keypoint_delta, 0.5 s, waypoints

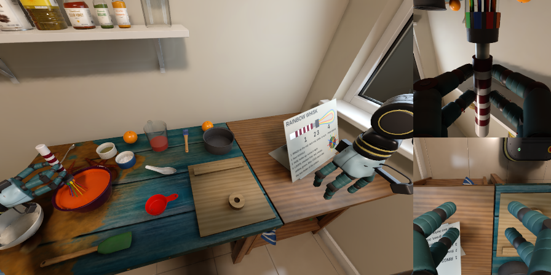R 346 368 233, 0 100 0, -97 0 -23, 59, tips 19 -38 131, 19 38 131, -19 37 131, -19 -38 131. L -505 415 327, 52 0 85, -85 0 52, 15, tips 18 16 131, 19 -16 131, -19 -15 130, -19 16 130. Base. Camera 1389, 0 64 76, 100 0 0

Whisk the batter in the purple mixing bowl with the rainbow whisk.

R502501501504500501495500499t500500500i500500500m500500500r500500500 L537499546514500491488501507t500482493i500524489m500534477r500468480 B500500500
